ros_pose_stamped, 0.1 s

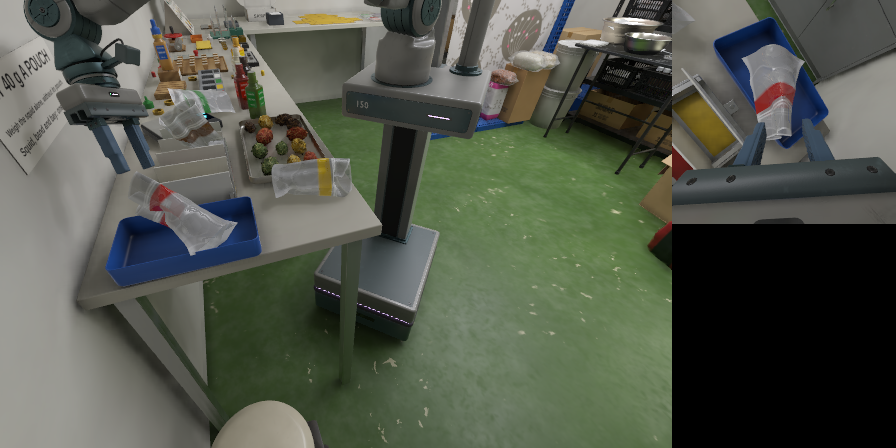R 665 -295 968, 25 45 -86, 90 21 37, 44. Base. Camera 938 211 1236, -68 -31 -66, -42 91 0
pose: {position: {x: 0.6654, y: -0.2950, z: 0.9678}, orientation: {x: -0.570, y: -0.776, z: -0.266, w: 0.035}}
gripper: {position: 0.0440}
base: {forward: 0.0000, left: 0.0000, turn_left: 0.000}

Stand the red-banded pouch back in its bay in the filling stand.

pose: {position: {x: 0.6703, y: -0.2857, z: 0.9507}, orientation: {x: -0.572, y: -0.774, z: -0.269, w: 0.037}}
